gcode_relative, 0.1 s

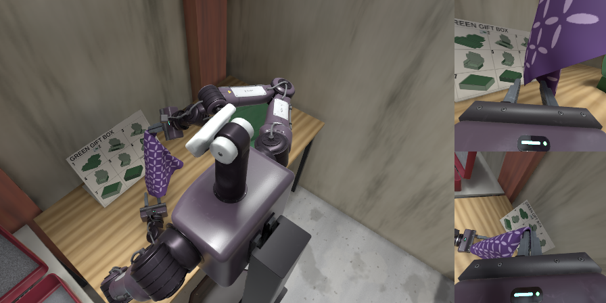R 505 -112 1285, 76 37 -53, 65 -44 63, 2. L 523 -36 910, 82 -58 -4, -58 -82 0, 40. Base. Camera -177 302 2073, 40 -50 -77, -77 -64 1

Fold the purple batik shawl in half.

T1 G91 G1 X0.0 Y-0.4 Z0.0 A0.0 B0.0 C0.0 S3.6
T2 G91 G1 X5.1 Y-3.4 Z-0.7 A-0.2 B-0.1 C0.0 S40.3
